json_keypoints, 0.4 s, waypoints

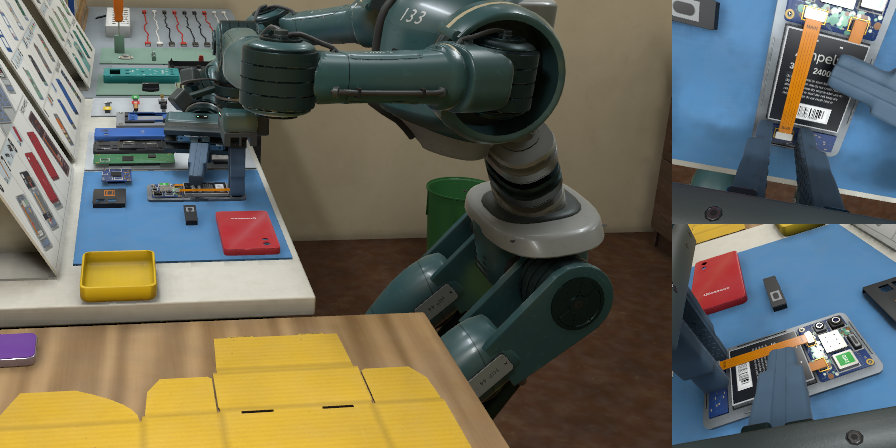R 417 -8 23, 15 89 -43, 99 -15 2, 0. L 360 22 18, 0 0 -100, -1 -100 0, 20. Base. Camera 507 1454 487, -19 -92 -34, -98 19 5
{"right": {"points": [399.4, -115.2, 73.7, 407.1, -6.6, 22.4, 426.8, -9.7, 22.7]}, "left": {"points": [360.5, 21.8, 138.0, 359.8, 2.3, 18.0, 360.2, 41.8, 18.1]}, "base": [0.0, 0.0, 0.000]}

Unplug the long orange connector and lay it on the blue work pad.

{"right": {"points": [399.6, -115.2, 63.0, 405.7, -8.2, 8.0, 425.5, -11.2, 8.0]}, "left": {"points": [361.7, 22.1, 139.1, 360.9, 8.1, 19.0, 361.2, 36.6, 19.1]}, "base": [-0.1, -0.1, 0.000]}
